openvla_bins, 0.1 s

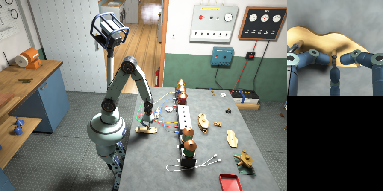R 37 267 1637, -1 83 56, 97 14 -18, 21, tips 0 -19 132, 16 9 132, -16 9 132. Base. Camera 1196, 1 -82 -57

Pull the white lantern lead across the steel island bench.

128 119 122 128 128 128 38 128 128 128 128 128 128 128 128 128 128 128 128
